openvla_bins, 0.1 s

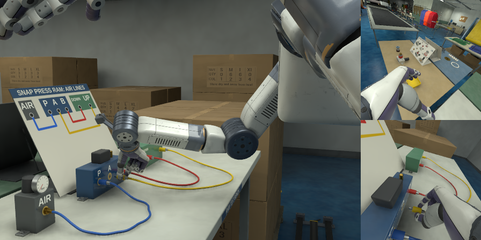R -177 174 1142, -34 89 30, 47 -11 88, 4, tips 15 34 124, 16 60 125, 7 44 64, -10 42 58, -22 41 52. L -134 -112 372, -55 60 58, 59 -20 78, 96, tips 15 12 123, 21 -106 124, 4 -106 125, -13 -107 122, -28 -104 102. Base. Camera 387, 0 -99 -14

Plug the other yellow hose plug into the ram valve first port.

126 128 129 128 128 128 0 128 128 128 128 128 128 128 128 128 128 128 128 128 128 128 128 128 128 128 128 128 255 128 128 128 128 128 128 128 128 128 128 128 128 128 128 128 128 128 128
